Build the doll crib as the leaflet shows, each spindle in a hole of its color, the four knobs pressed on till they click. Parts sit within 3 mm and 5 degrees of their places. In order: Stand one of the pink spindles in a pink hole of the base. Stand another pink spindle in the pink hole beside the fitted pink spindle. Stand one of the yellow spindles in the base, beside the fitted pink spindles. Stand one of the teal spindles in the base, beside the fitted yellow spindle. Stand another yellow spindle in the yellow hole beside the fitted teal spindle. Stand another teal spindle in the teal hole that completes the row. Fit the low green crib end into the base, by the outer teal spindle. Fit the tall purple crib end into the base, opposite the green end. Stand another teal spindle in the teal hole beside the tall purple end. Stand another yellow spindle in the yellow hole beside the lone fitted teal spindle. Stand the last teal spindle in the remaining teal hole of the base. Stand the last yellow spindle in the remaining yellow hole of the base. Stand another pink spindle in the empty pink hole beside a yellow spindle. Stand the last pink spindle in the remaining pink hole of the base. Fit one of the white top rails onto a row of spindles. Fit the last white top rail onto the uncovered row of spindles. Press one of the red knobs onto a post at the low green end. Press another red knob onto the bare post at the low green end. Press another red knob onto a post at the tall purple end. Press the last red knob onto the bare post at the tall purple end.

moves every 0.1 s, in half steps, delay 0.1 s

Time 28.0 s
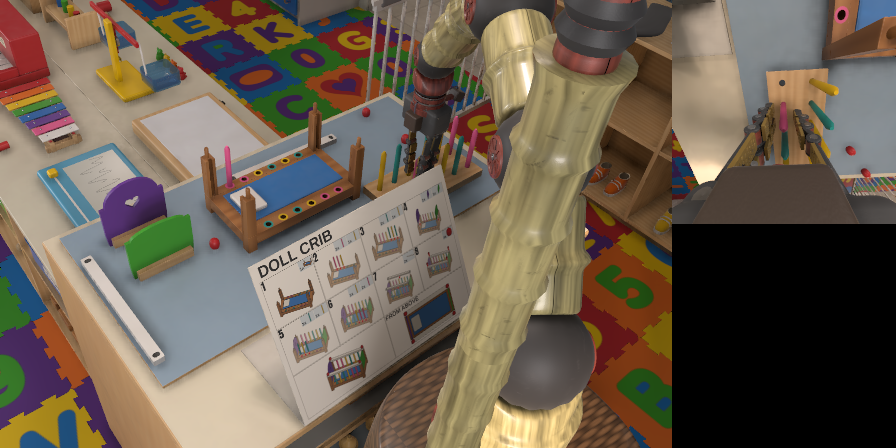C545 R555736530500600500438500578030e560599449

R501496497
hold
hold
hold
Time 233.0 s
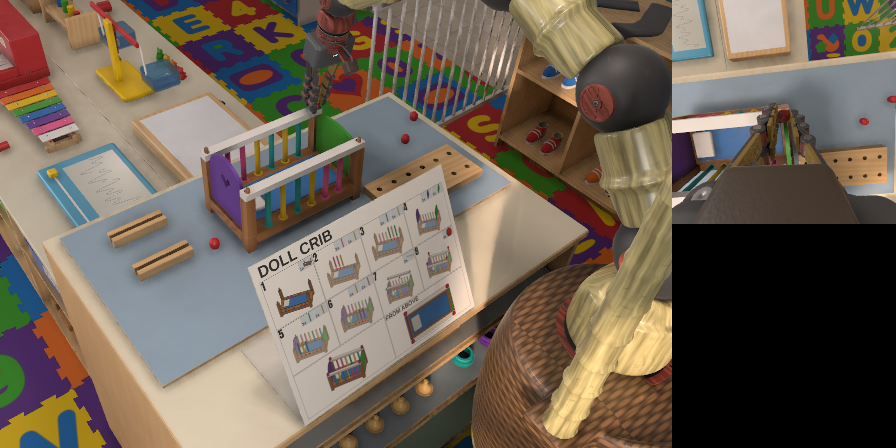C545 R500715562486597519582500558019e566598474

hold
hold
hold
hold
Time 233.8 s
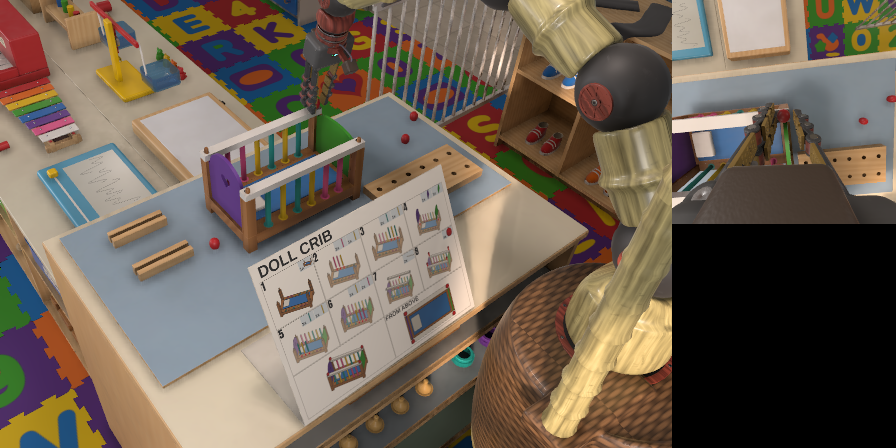C545 R500715562487597519582500558030e566598474

R504472499
R508452504
R515442507500500500508
R534450522497500499500
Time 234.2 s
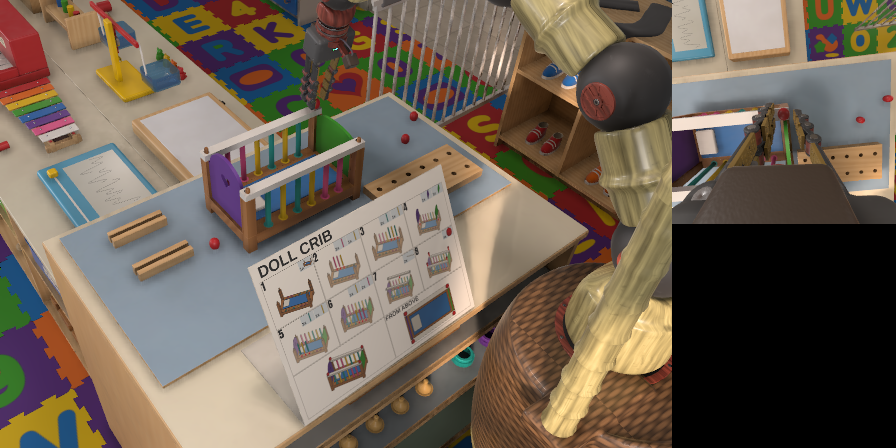C545 R500710562487597519582500558030e567596473

R552470536497498499500
R571500553497498499500
R582522559495498498500
R584536561495498498500
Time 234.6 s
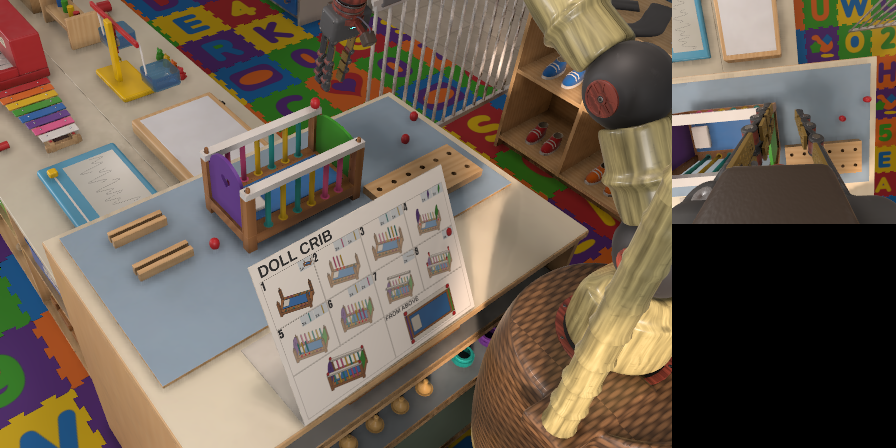C545 R510704570488598517581500558038e572594476

R580540560497498497500
R578546556
R578550554499498498500
R580554554499498496500
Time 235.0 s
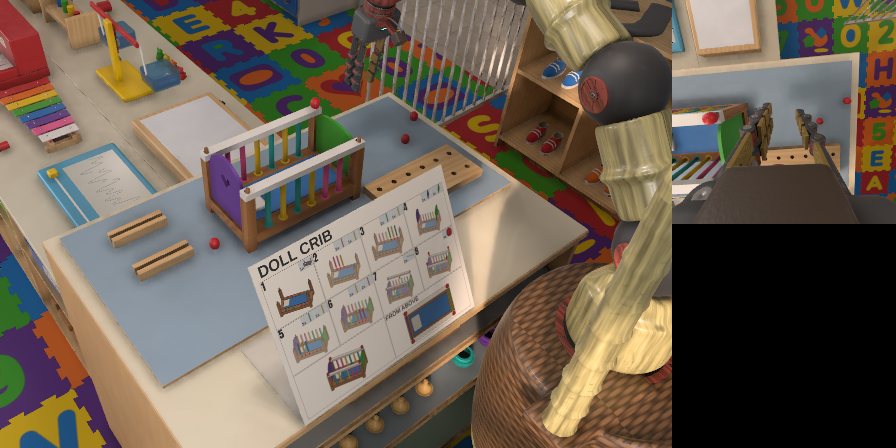C545 R527713583489599513580501560038e578603487

R578554554499498496500
R575554553497498497500
R573554554
R573556552499498498500
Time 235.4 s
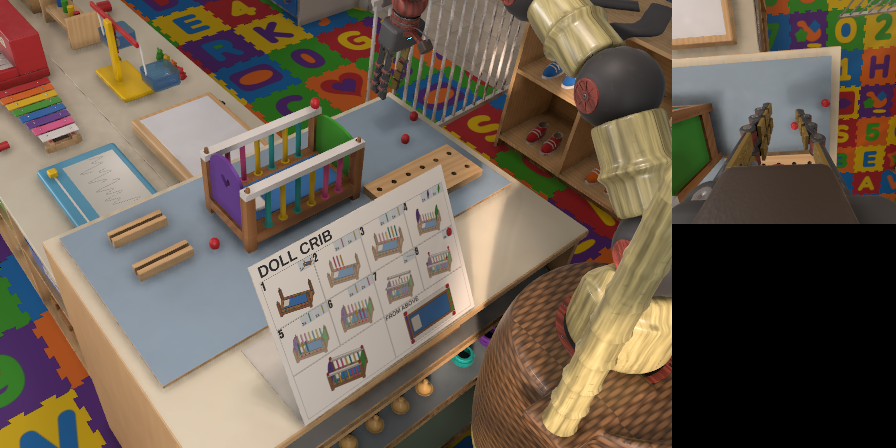C545 R544725596491599511579501561038e584615497

R572552550499498498500
R563544543499498496500
R549540533
R531532521
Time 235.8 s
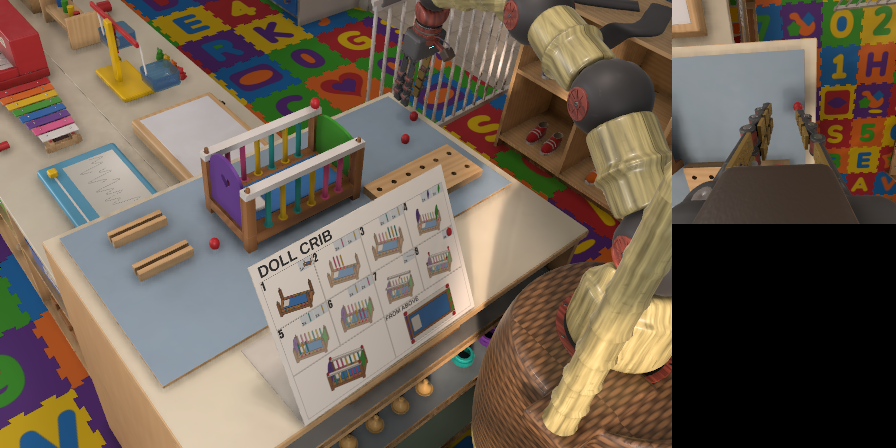C545 R559738607492599508578501562038e591631506

R519522510
R510512503
R504504499
R499500496
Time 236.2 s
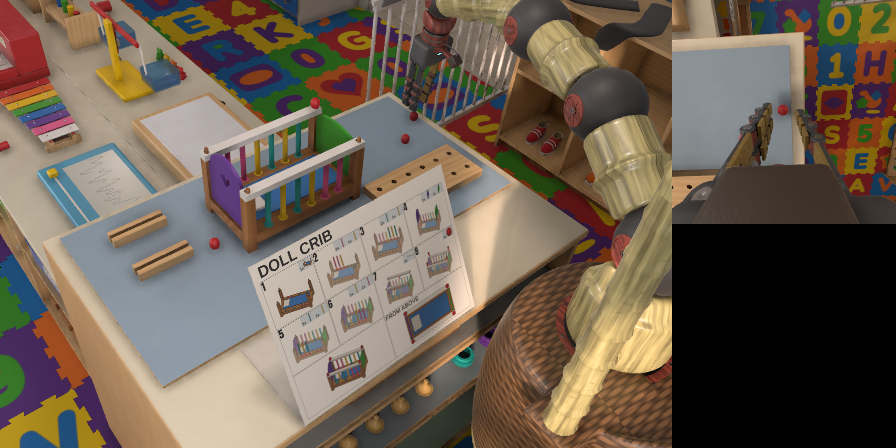C545 R564744611493599508578500562038e593638509

hold
hold
hold
R498506494
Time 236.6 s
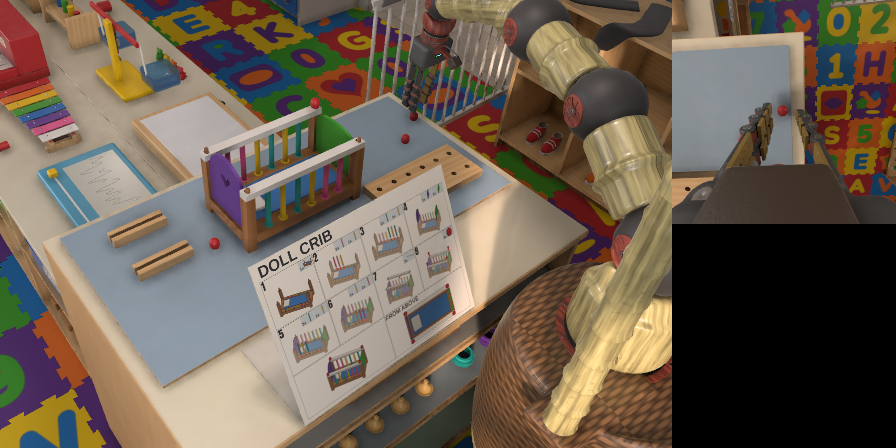C545 R564745611493599508578500562038e593638509

R497518491
R497532491
R498538494
R500532496
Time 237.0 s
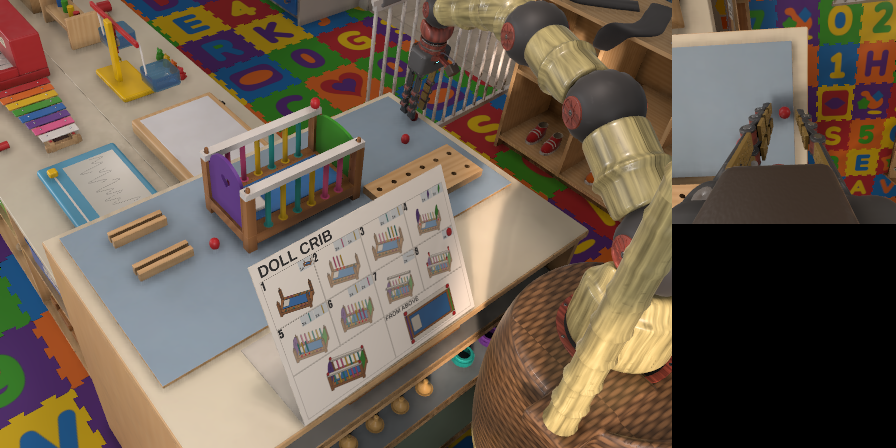C545 R563750610493599508578500562038e593640509

R501518497500500500500
R500504496
hold
hold
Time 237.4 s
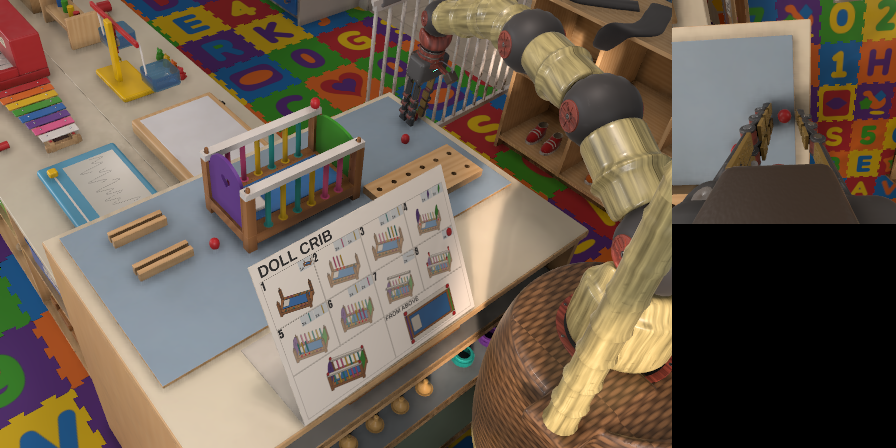C545 R563754610493599508578500562038e592645510

R500496496500500500462
hold
hold
hold
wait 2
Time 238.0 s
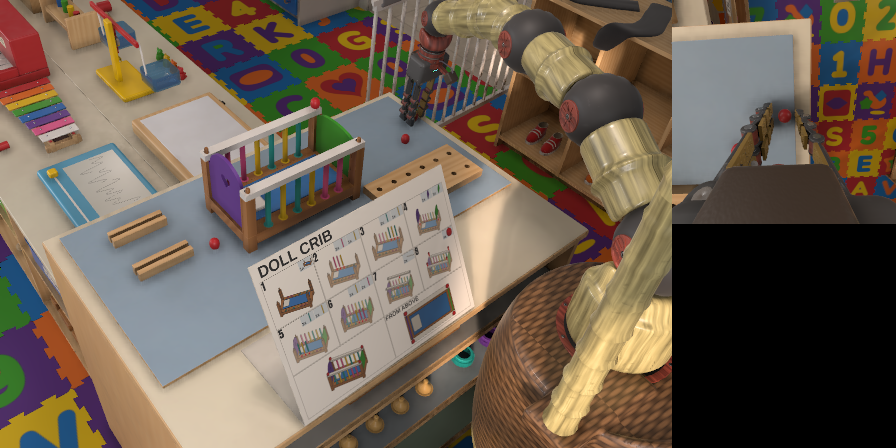C545 R563754610493599508578501562033e592645510

hold
hold
hold
hold
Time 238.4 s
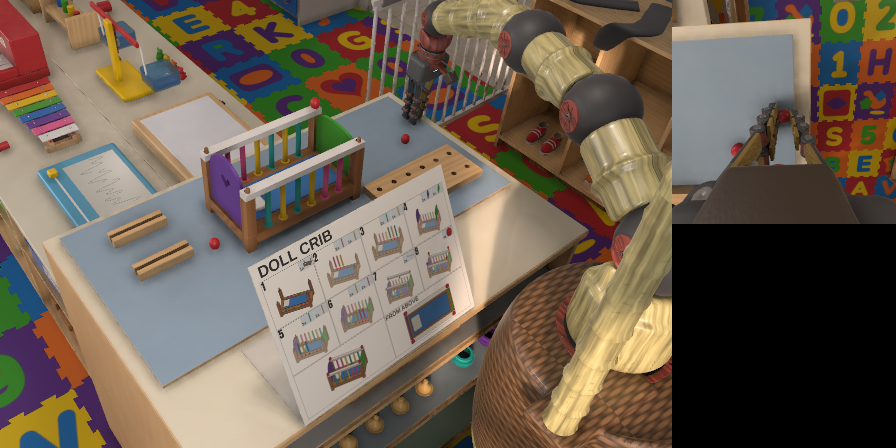C545 R563755610493599508578500562019e592645510

R499494498
R499484498
R500474494
R498462488
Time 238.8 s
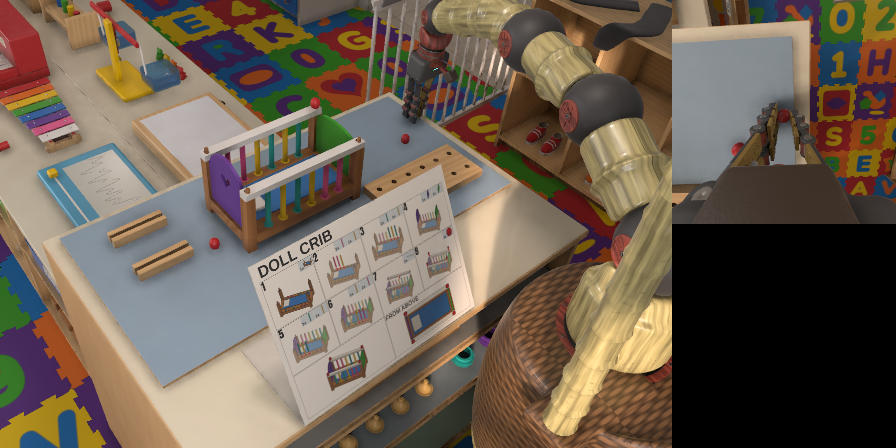C545 R563753611493599508578500562019e592644510

R492456477
R478452459
R468450437
R461444423
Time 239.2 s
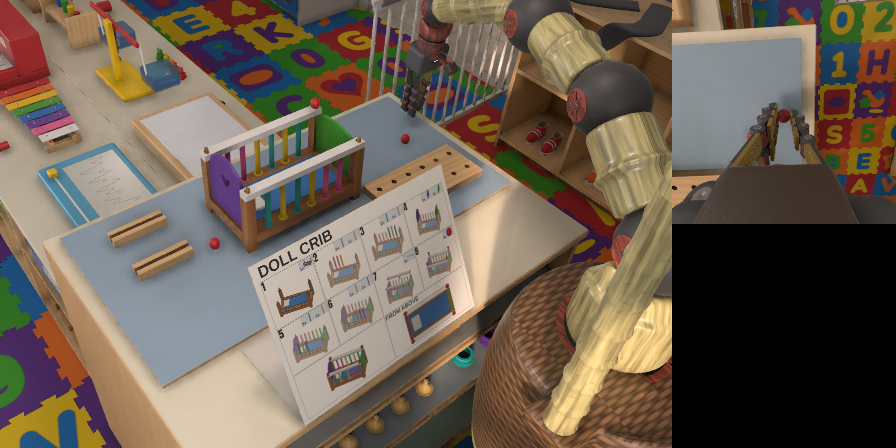C545 R560745604493599509578500562019e592633507

R459440417
R459438417
R459438417
R458436420
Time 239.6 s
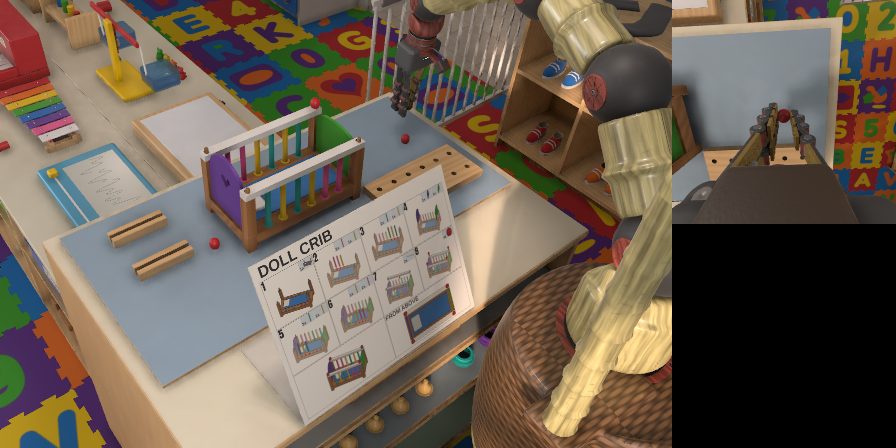C545 R552732587493599509578500562019e588612496

R458436420
R457436418
R459436417
R459438417
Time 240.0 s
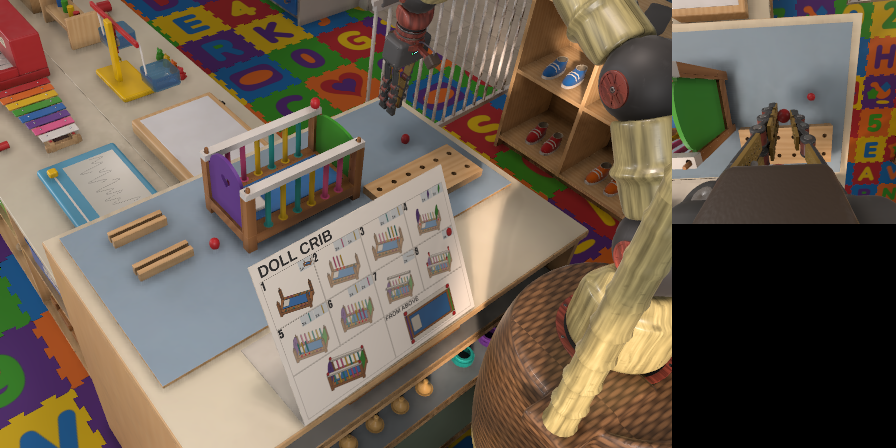C545 R542719569493599509578500562019e585596483

R457440418
R456444416
R457450413
R457458413
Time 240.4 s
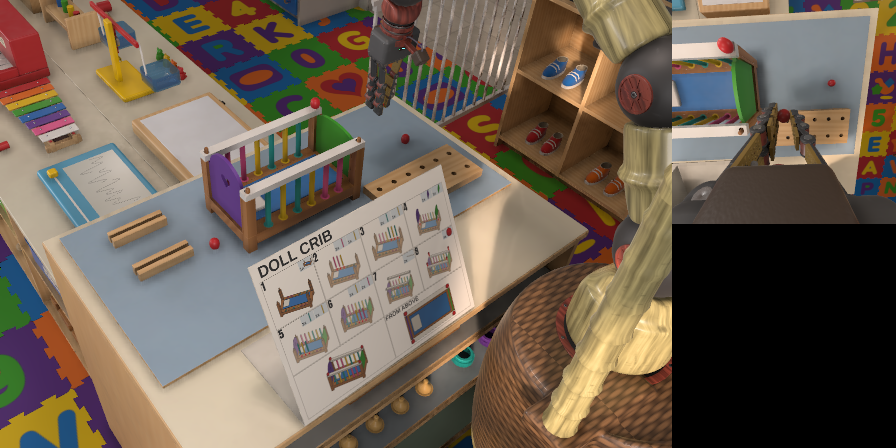C545 R533707551493599509578500562019e583584469

R459468419
R465486434
R474502448
R487512471
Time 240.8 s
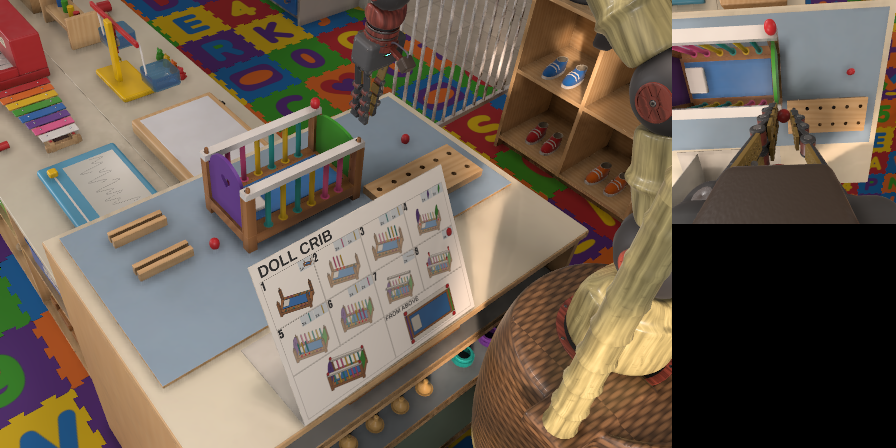C545 R525702535494599509578499562019e581577457

R496512489
R501506497
hold
hold
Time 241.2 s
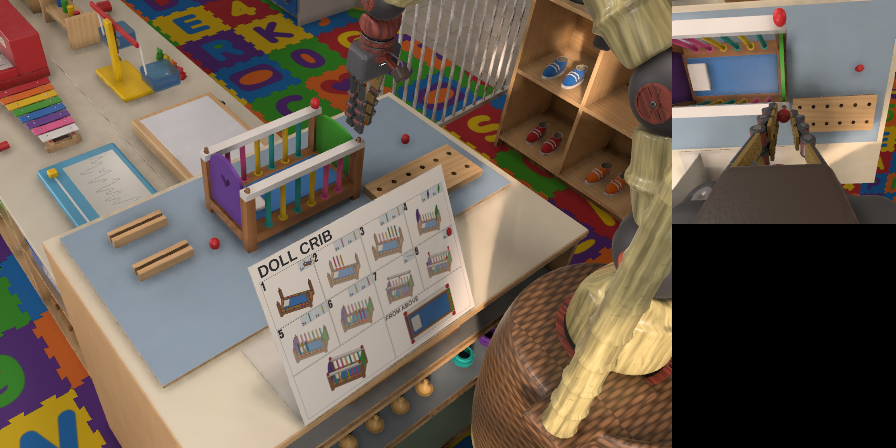C545 R523705533494599508578500562019e580577456

hold
hold
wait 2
R502504499
R504512499
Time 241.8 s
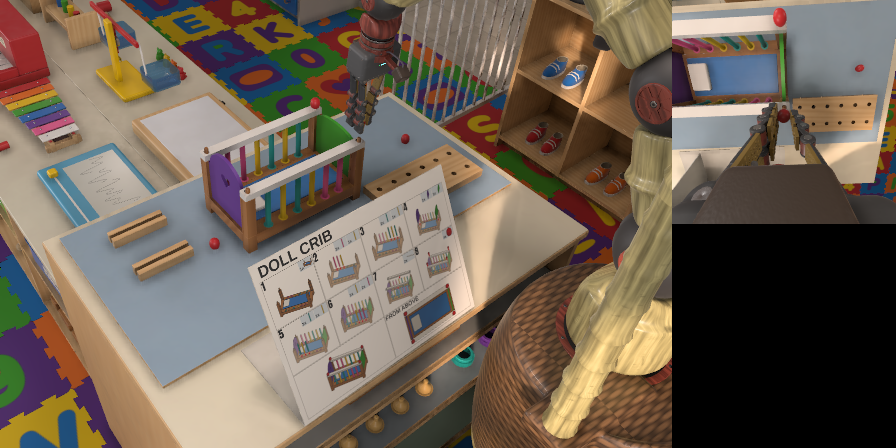C545 R523705533493599508578500562019e580577456

R504522499
R504526500
R504524499
R502518499
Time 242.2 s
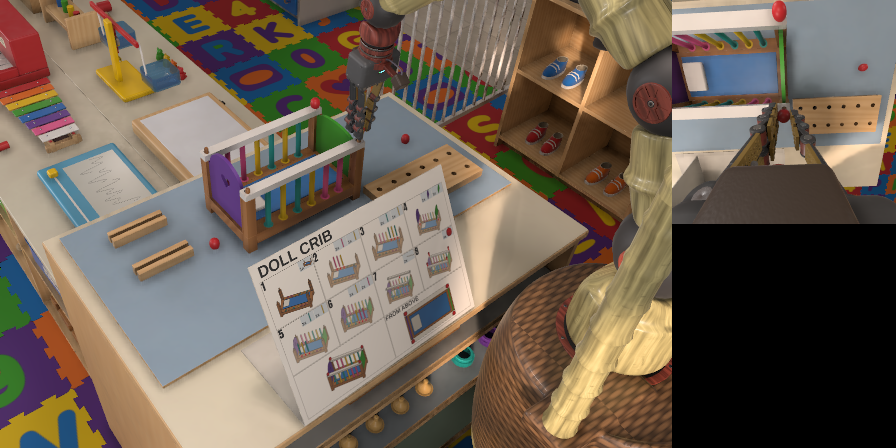C545 R523710533494599508578500562019e579579458

R502512499
R504508499
R504504499
hold
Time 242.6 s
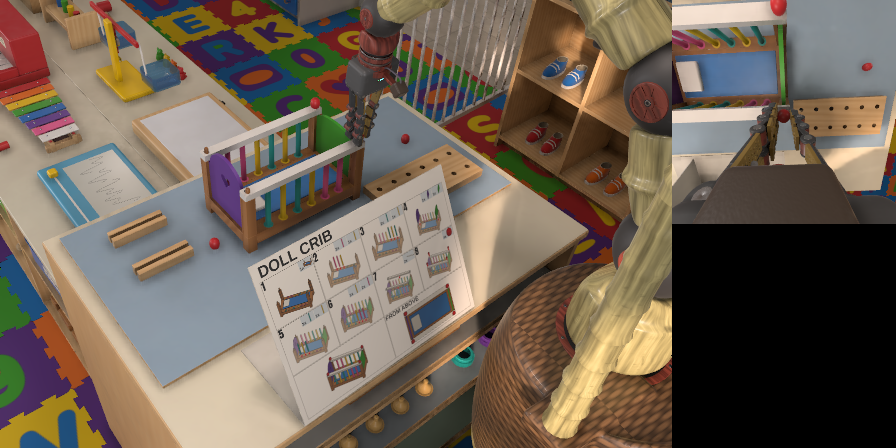C545 R523714533493599508578500562019e578581459

hold
hold
R502500499
R504506499
R504510499
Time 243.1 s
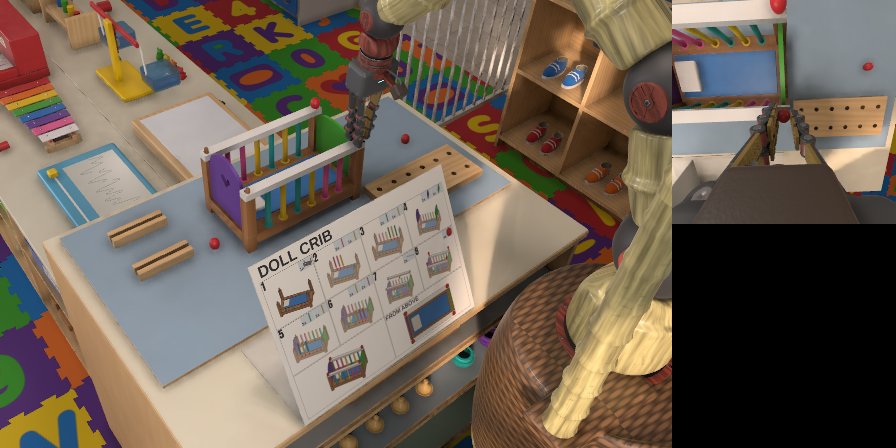C545 R523714533493599508578500562019e578581460

R505514496
R505518496
R505520496
hold
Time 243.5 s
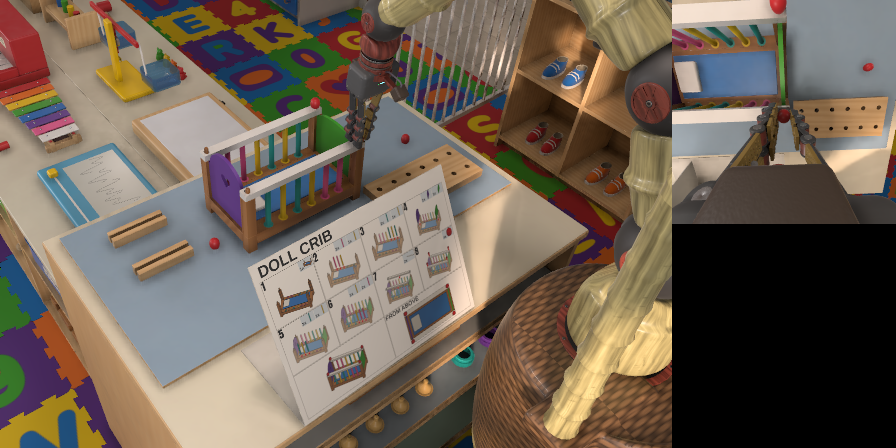C545 R524715533493599509578500562019e578581460

hold
R503512497
R503506497
R504502499
R502500499500500500511
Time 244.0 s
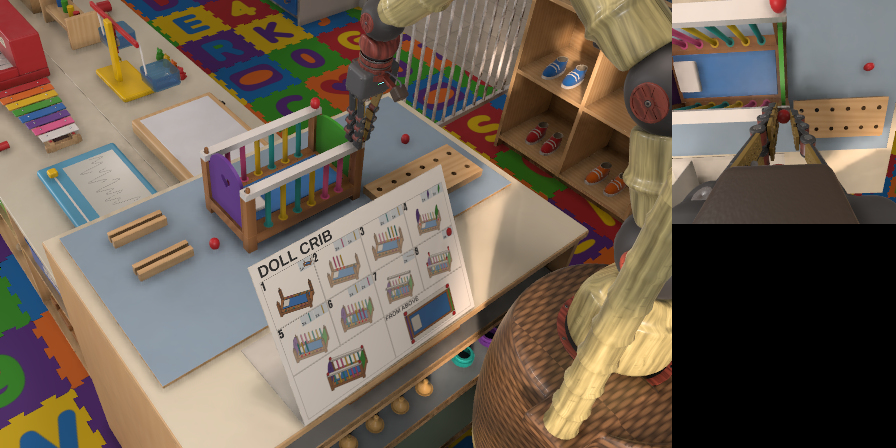C545 R523715533493599508578500562019e577582460

R502498499
hold
hold
hold
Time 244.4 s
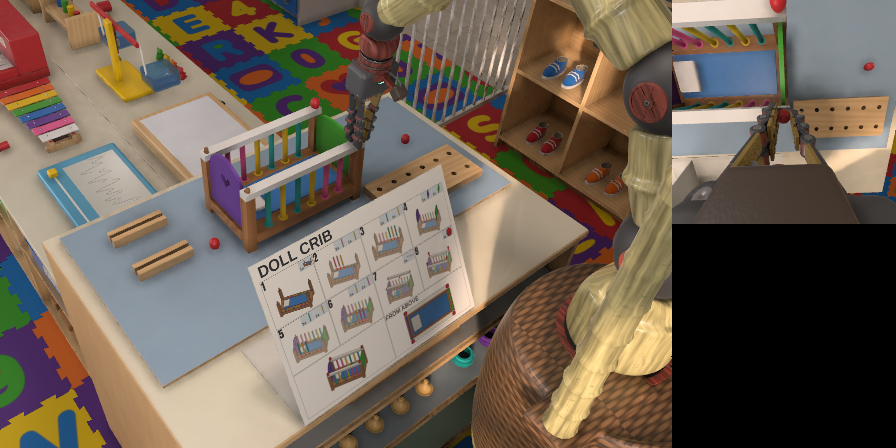C545 R523715533493599508578500562019e578581460

hold
hold
hold
R504496499
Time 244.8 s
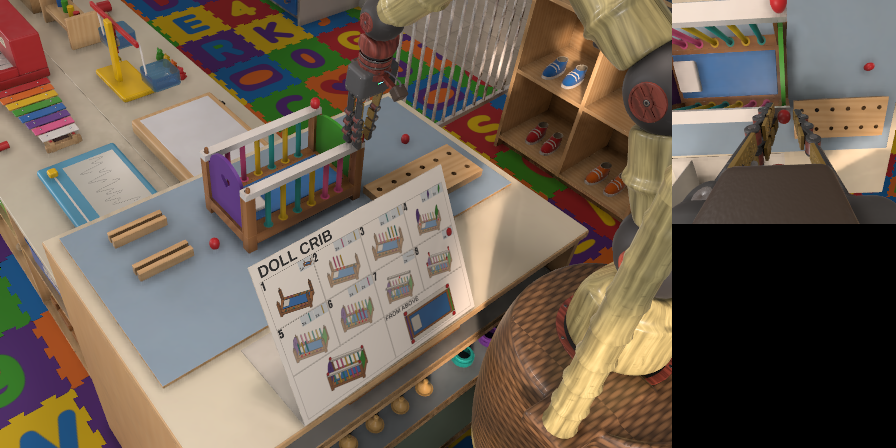C545 R523715533493599508578500562029e578581460

R504488499
R504474499
R505452502
R510440509500500500508
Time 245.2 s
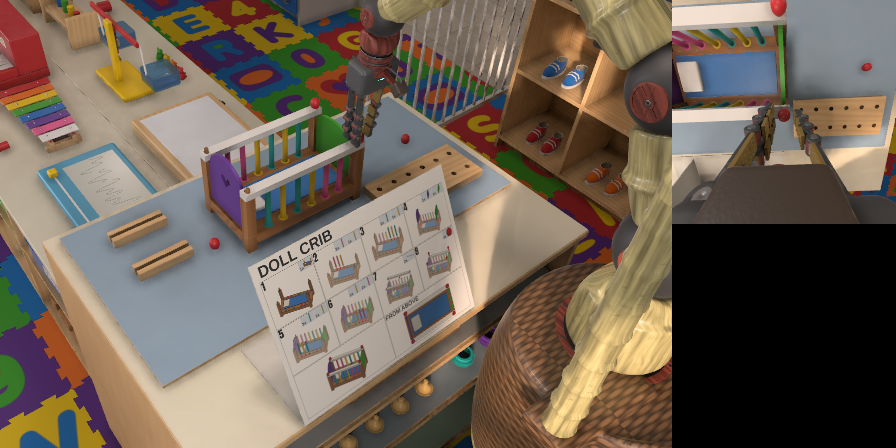C545 R523712533493599508578500562030e578580459

R520450525497500499500
R530474542
R539504565497500497500
R547528574497500497500
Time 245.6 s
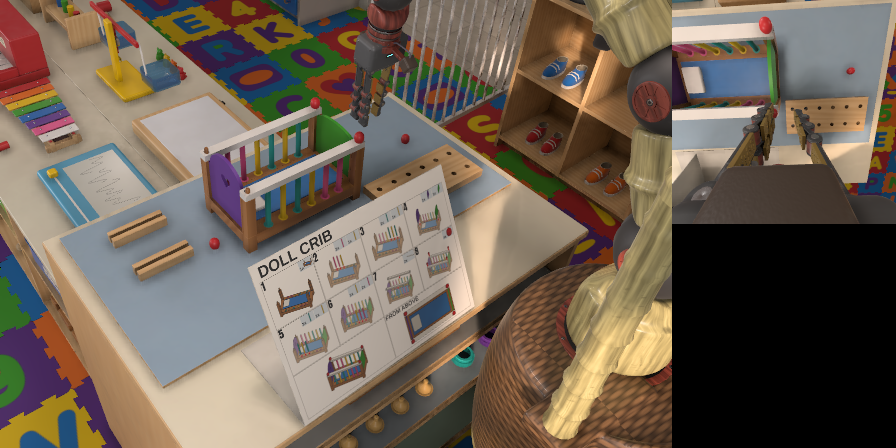C545 R528704540494600507578500563035e581578459

R550546577497500497500
R551552575497500497500
R550558573
R548562572499500498500
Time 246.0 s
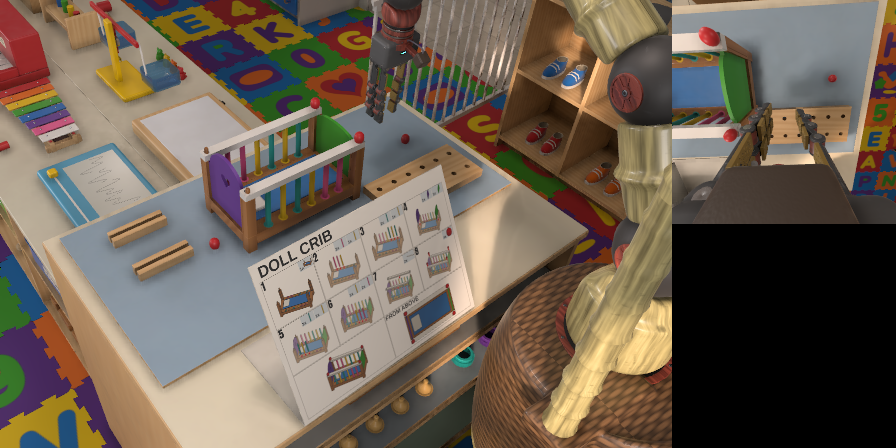C545 R538715557496600503578501563038e582588473

R545564571499500498500
R545564569499500498500
R544564567499500496500
R543562565
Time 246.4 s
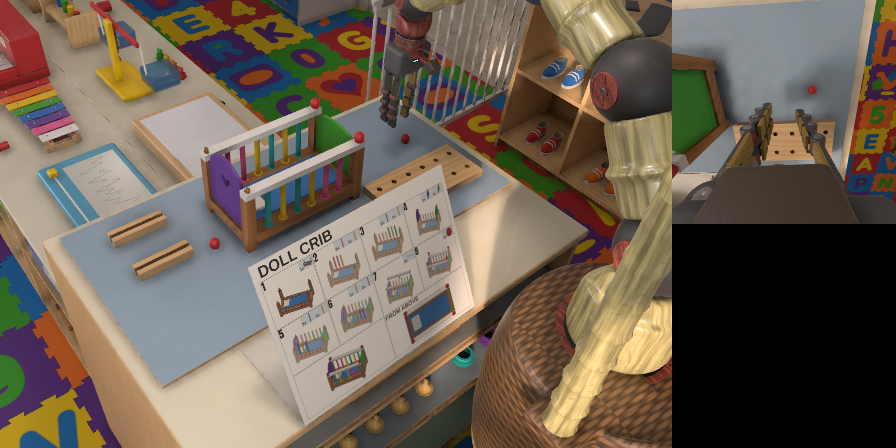C545 R548729573498600501578501563038e584602487

R536554557501500497500
R529544545
R519532527502500499500
R512524515
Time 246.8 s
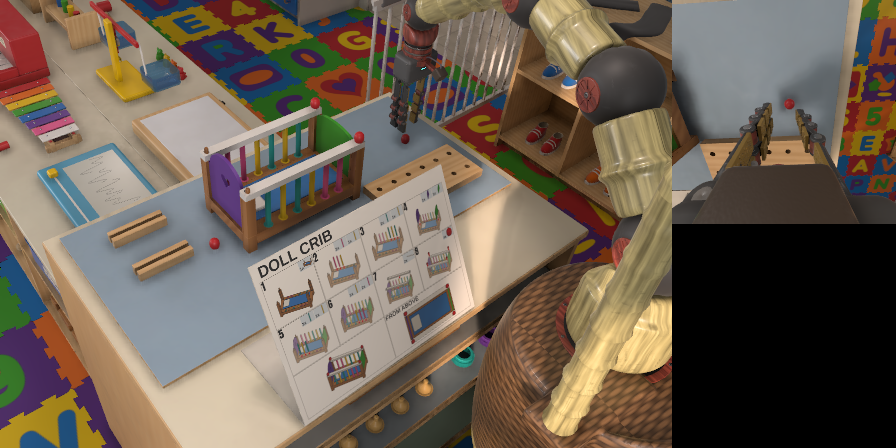C545 R555741585500600500578501563038e586617497

R504514505
R500506500
hold
R499500496
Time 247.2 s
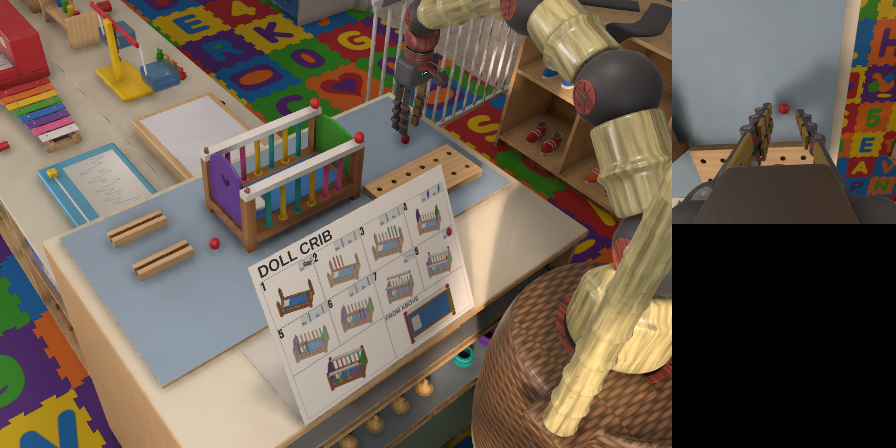C545 R556744586500600500578500563038e586621500

hold
hold
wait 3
R499496496
R496496495
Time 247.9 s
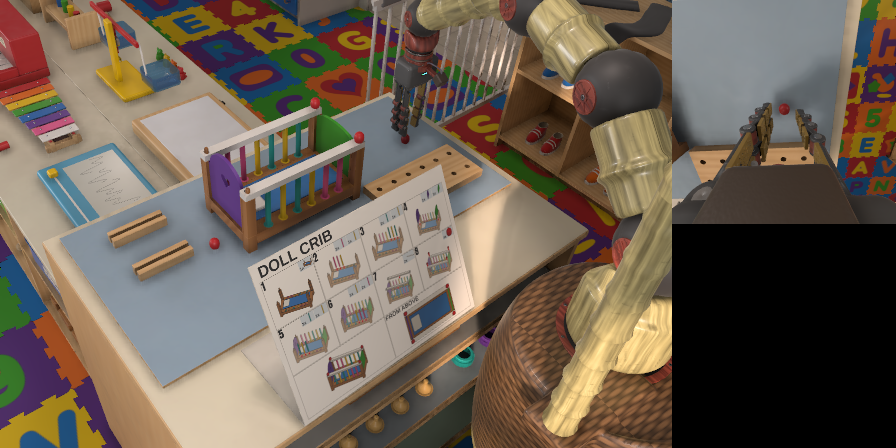C545 R556745586500600500578500563038e586621500

hold
hold
hold
R503506497
R503518497
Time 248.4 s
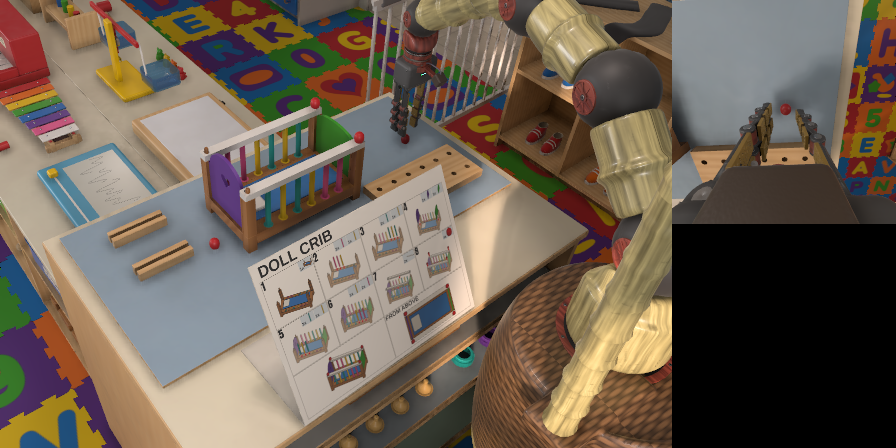C545 R555745586500600500578500563038e586621499

R501532497
R500538500500500500500
R499532498
R500518496
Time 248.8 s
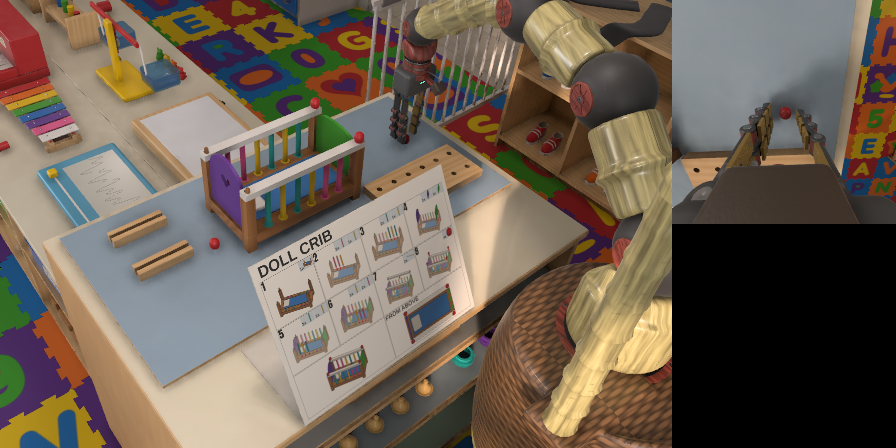C545 R555752586500600500578500563038e585626501

R500504496
hold
hold
R499496498500500500462
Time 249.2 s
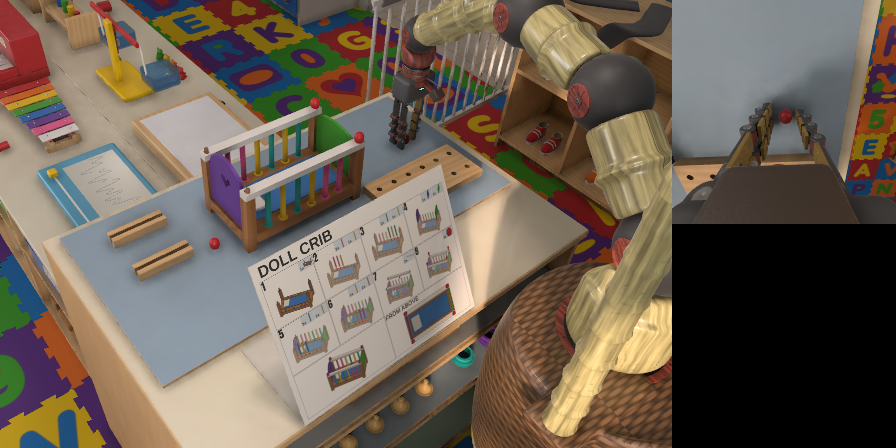C545 R556755586500600500578500563038e585628501

hold
hold
R501496497
hold
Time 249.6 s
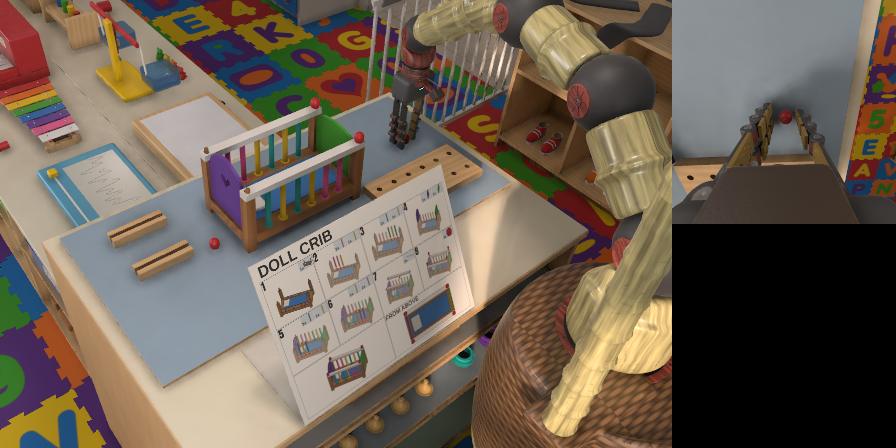C545 R555755586500600500578500563034e585628502

hold
hold
hold
R501494497
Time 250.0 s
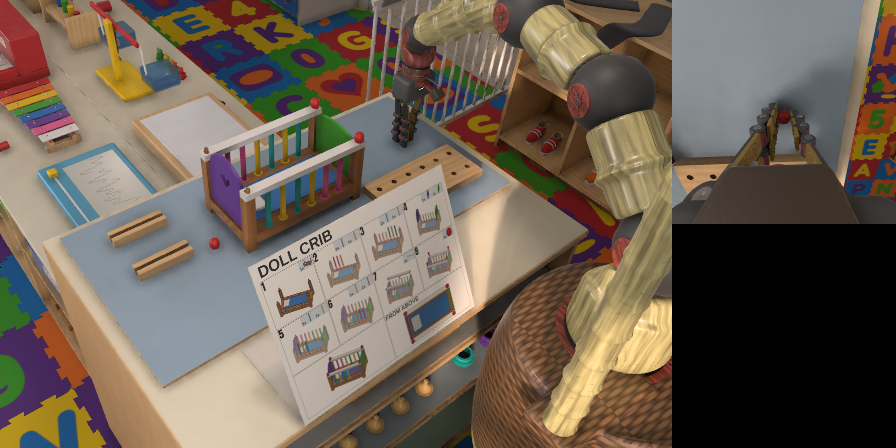C545 R556755586500600500578500563019e585628502

R501486497
R500472496
R499450496
R493428494
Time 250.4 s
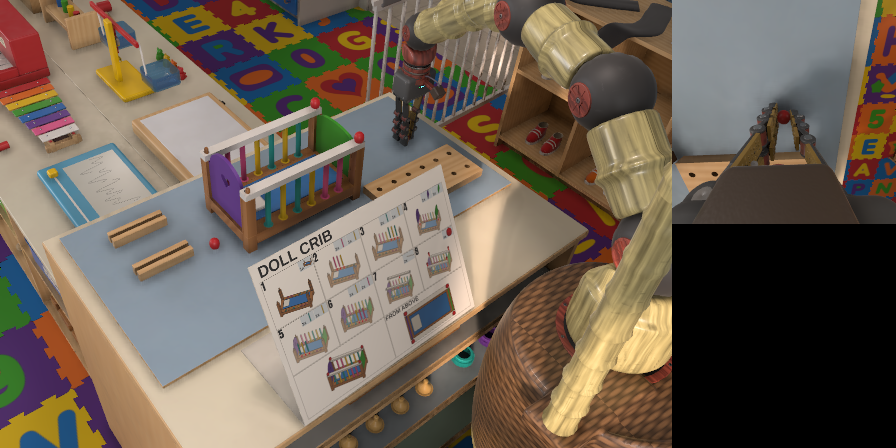C545 R556752586500600500578500563019e585626501

R483410487
R469404479
R453408471
R441416462
